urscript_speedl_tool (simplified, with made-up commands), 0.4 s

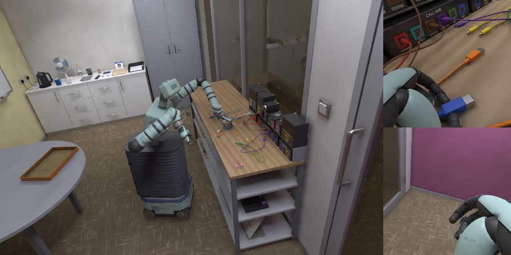R -97 771 1190, 52 85 -2, -3 0 -100, 37, tips 12 5 95, 13 73 96, 5 37 62. L 163 1012 1691, -10 88 -46, -98 0 21, 8, tips 16 -24 91, 15 -52 92, 5 -39 51. Base. Camera 1013, -7 49 87, 99 13 0

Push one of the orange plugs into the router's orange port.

right: speedl(in_tool([0.000, 0.000, 0.000, 0.00, 0.00, 0.00]), a=5)
right: rq_move(137)
right: set_thumb([0.000, 0.000, 0.000])
right: set_index([0.000, 0.000, 0.000])
right: set_middle([0.000, 0.000, 0.000])
left: speedl(in_tool([0.000, 0.000, 0.000, 0.00, 0.00, 0.00]), a=5)
left: rq_move(205)
left: set_thumb([-0.002, 0.008, 0.001])
left: set_index([-0.001, -0.016, -0.001])
left: set_middle([0.000, 0.004, 0.020])
set_base([0.000, 0.000, 0.000])
